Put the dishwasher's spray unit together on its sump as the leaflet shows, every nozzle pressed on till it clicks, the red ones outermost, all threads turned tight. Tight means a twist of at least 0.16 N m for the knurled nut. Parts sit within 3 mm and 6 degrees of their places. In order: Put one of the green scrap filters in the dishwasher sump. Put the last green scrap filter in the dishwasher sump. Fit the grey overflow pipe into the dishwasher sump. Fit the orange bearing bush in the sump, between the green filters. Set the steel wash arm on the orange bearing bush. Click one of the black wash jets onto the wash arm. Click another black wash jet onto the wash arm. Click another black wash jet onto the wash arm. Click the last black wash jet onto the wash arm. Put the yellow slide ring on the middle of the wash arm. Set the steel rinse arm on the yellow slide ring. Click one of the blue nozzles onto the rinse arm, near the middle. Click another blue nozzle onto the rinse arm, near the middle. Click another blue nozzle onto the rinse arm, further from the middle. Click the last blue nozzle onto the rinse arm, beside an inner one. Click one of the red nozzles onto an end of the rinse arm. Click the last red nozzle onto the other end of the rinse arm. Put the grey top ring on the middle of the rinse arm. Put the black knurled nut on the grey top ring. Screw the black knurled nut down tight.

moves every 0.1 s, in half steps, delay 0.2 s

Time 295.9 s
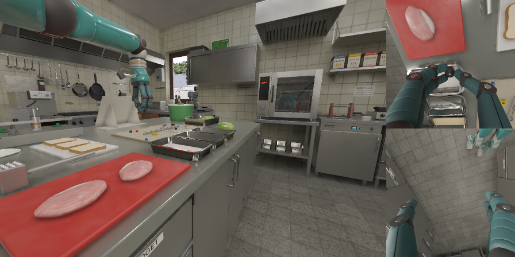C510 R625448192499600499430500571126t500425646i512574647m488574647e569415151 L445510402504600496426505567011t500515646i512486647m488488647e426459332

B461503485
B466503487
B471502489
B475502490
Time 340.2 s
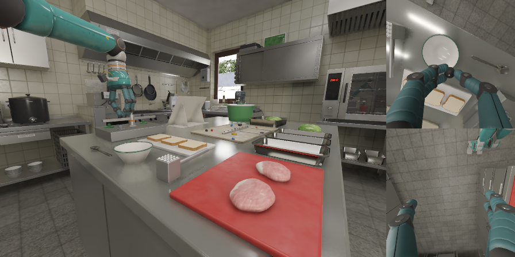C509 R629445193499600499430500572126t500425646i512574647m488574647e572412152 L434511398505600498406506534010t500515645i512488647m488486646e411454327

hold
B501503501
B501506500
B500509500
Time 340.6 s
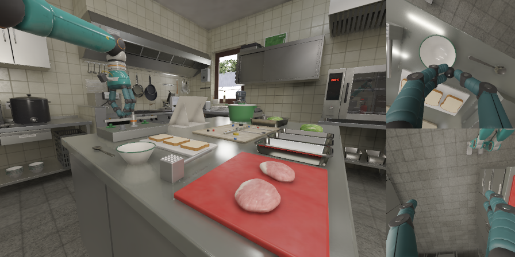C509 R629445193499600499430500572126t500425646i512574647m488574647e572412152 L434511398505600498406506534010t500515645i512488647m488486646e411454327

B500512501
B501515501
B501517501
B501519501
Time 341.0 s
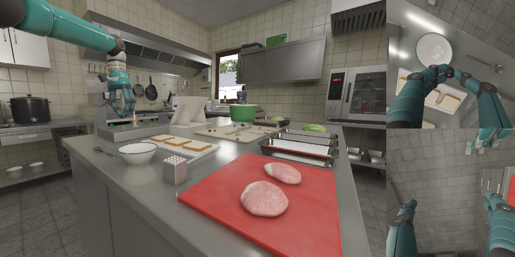C509 R629447196499600499429500571126t500425646i512574647m488574647e573414155 L432512399505600498406506532010t500515645i512488647m488486646e410456328

B501521501
B501523501
B502525502
B502527502
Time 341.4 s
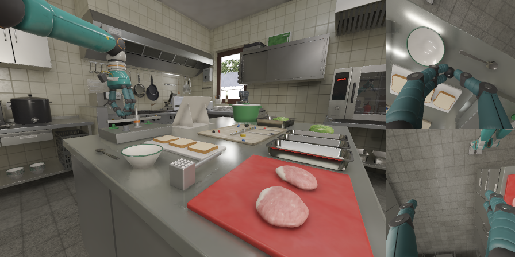C510 R629445198499600499429500571126t500425646i512574647m488574647e574412156 L432510401505600498406506532010t500515645i512488647m488486646e411454329

B502529502
B502531501
B502533502
B502535502
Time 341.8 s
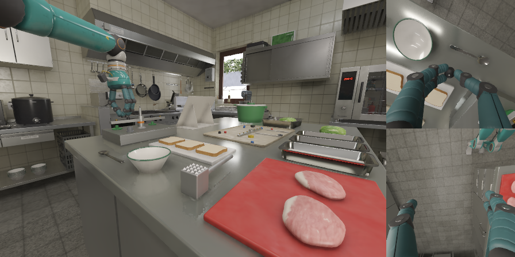C509 R631443195499600499430500571126t500425646i512574647m488574647e574410154 L435509399505600498406506533010t500515645i512488647m488486646e412452328

B502536502
B502537502
B502537502
B502538502
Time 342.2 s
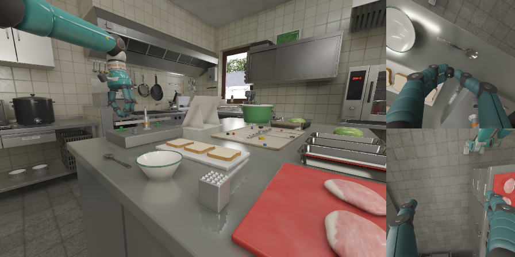C510 R630446193499600499430500571126t500425646i512574647m488574647e573413153 L435512398505600498406506533010t500515645i512488647m488486646e411456327

B502539502
B503540502
B503540502
B502540503
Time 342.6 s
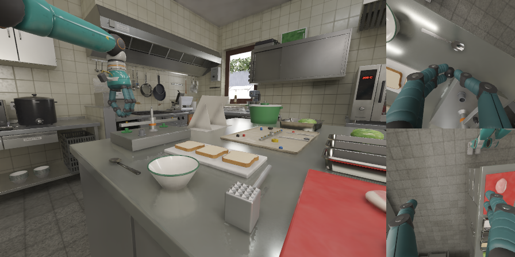C510 R628447196499600499429500571126t500425646i512574647m488574647e574414153 L431512398505600498406506532010t500515645i512488647m488486646e410456325

B502540503
B502540502
B503540502
B503539502
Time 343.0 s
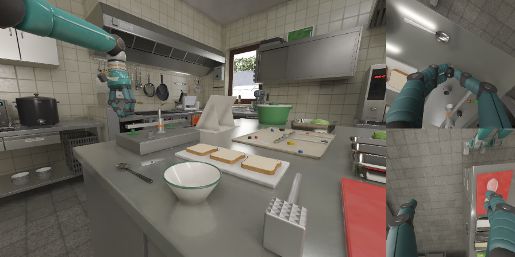C510 R632445195499600499429500571126t500425646i512574647m488574647e578412152 L435510398505600498406506532010t500515645i512488647m488486646e414454325

B502539502
B502537502
B502536502
B502535502
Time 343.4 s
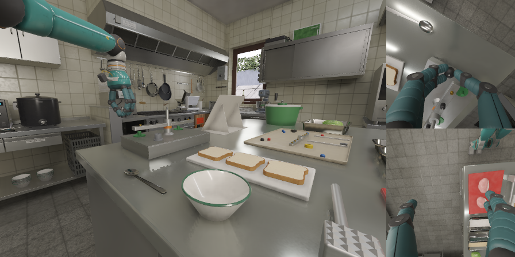C510 R628443197499600499429500570126t500425646i512574647m488574647e573410154 L429508398505600498405506532010t500515645i512488647m488486646e409452325

B502534502
B502532502
B502530502
B502529502
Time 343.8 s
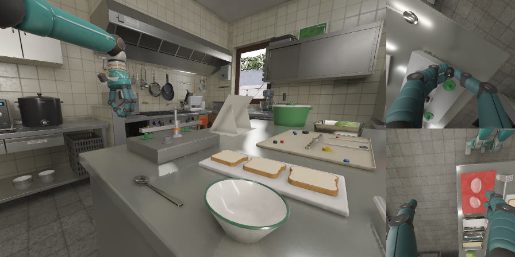C510 R630446193499600499429500571126t500425646i512574647m488574647e574413152 L433511395505600498406506532010t500515645i512488647m488486646e411455325

B502527502
B501525501
B501522501
B501520501
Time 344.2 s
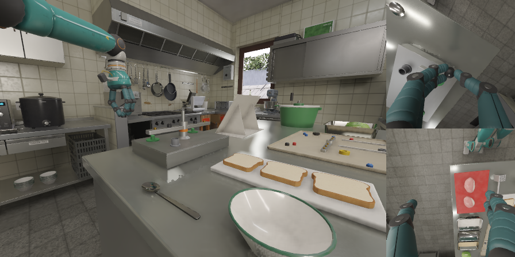C509 R629445198499600499429500570126t500425646i512574647m488574647e574412155 L430511399505600498405506531010t500515645i512488647m488486646e409454327

B501518501
B501516501
B501513501
B501510501
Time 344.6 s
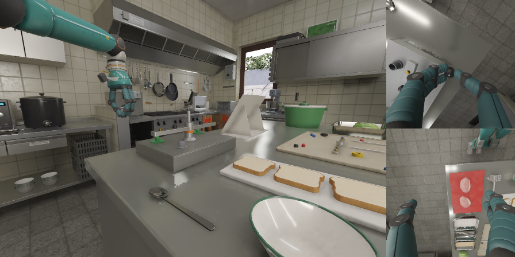C510 R631447198499600499428500570126t500425646i512574647m488574647e576415155 L431513398505600498405506531010t500515645i512488647m488486646e410457326

B501507500
B500505500
hold
hold
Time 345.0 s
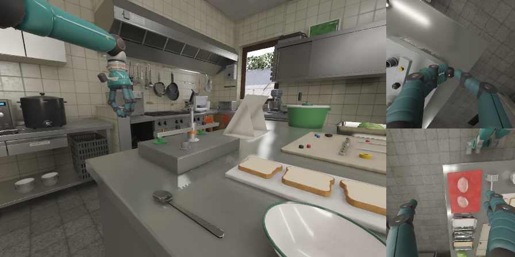C510 R630445194499600499430500571126t500425646i512574647m488574647e574412153 L434511397505600498406506533010t500515645i512488647m488486646e411454326

hold
hold
hold
hold
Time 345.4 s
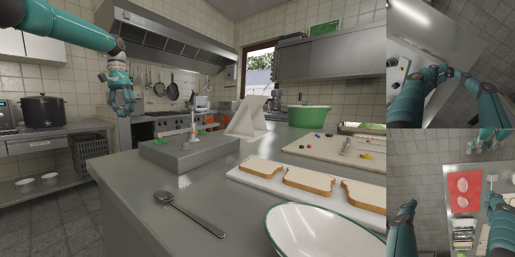C510 R630445194499600499430500571126t500425646i512574647m488574647e574412153 L434511397505600498406506533010t500515645i512488647m488486646e411454327

hold
hold
L520494498500506500500
L542488494498512500500
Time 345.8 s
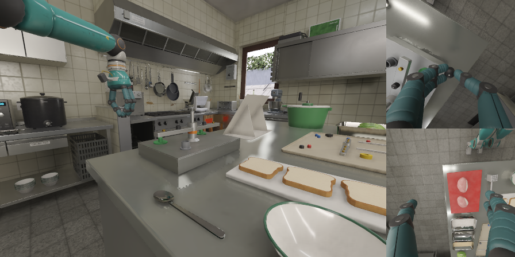C510 R630445194499600499430500571126t500425646i512574647m488574647e574412153 L434511397505600498406506533010t500515645i512488647m488486646e411454326

L568490492498520502500
L584498490498528502500
L592504488496532500500
L594506488496532500500
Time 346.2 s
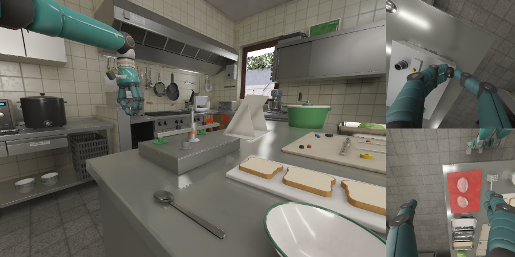C510 R630445194499600499430500571126t500425646i512574647m488574647e574412153 L445509396504600497410505543010t500515645i512488647m488486646e414454328

L592510490496530500500
L584514490496528500500
L566518492498522498500
L544518494500514498500
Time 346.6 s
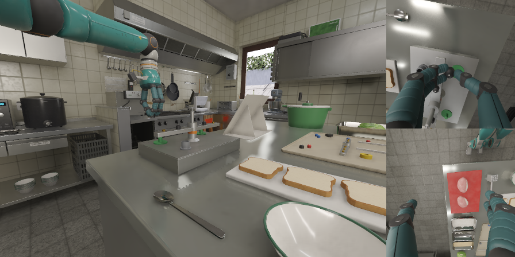C510 R630445194499600499430500571126t500425646i512574647m488574647e574412153 L462511394503600493421507561010t500515645i512488647m488486646e425456332

L522512498
L506504500500502500500
hold
hold
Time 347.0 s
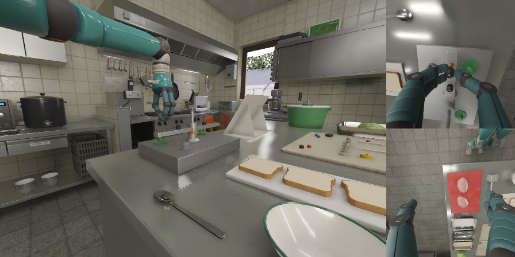C510 R630445194499600499430500571126t500425646i512574647m488574647e574412153 L473514393503600492429508570010t500515645i512488647m488486646e431458334

L504524506490498510500
L508546508482498518500
L508544504486500512500
L502524502
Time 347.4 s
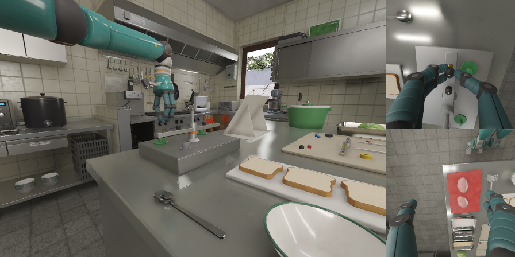C510 R630445194499600499430500571126t500425646i512574647m488574647e574412153 L473516393500599489428507569010t500515645i512488647m488486646e435459335

L498510500500500502500
L498508498
L500508498
L500508500
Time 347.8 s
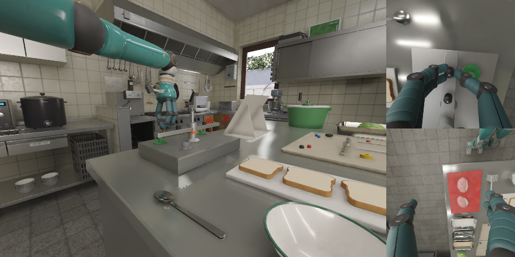C510 R630445194499600499430500571126t500425646i512574647m488574647e574412153 L473522394494598483428507569010t500515645i512488647m488486646e443464337

L498506498
L494504496
L494502496m500506498
L496502496502500498500t500495498
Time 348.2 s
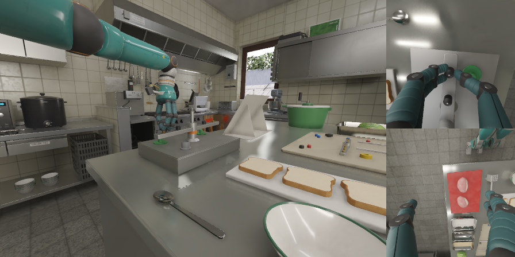C510 R630445194499600499430500571126t500425646i512574647m488574647e574412153 L473523393494598483428507569010t500514645i512488647m488485646e442464337

L496502498510500490500t500494497i500503499
L494502498518500482500t500494498
L494502496522500478500m500507498
L494504496522500478500
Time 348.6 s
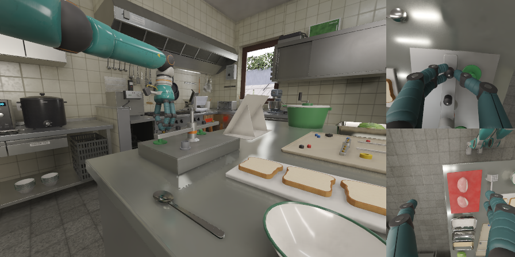C510 R630445194499600499430500571126t500425646i512574647m488574647e574412153 L472523392497599486428507569010t500514645i512488647m488486646e437463336

L498504498514500486500
hold
hold
hold
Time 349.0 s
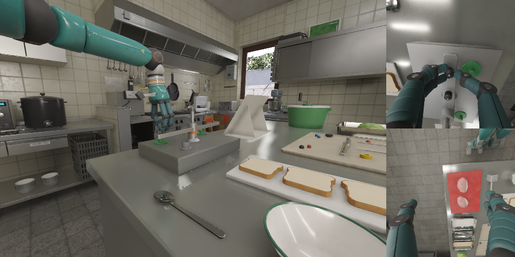C510 R630445194499600499430500571126t500425646i512574647m488574647e574412153 L472524392511599501429507570010t500514645i512488647m488486646e422460332

hold
L500504502t500492497i500505499m500508497
L498508500t500487494i500509497m500512495
L500512500t500484493i500511496m500515494
L500516500i500511496
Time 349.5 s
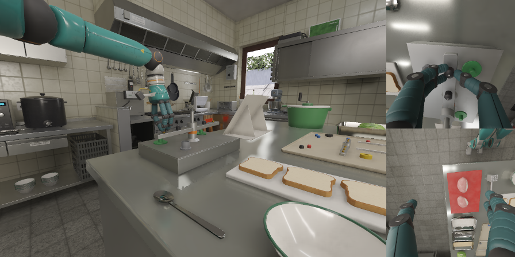C510 R630445194499600499430500571126t500425646i512574647m488574647e574412153 L472524392511599501429508570010t500514645i512488647m488486646e422460332

L500518502
L500520502
L500522502
L500522502
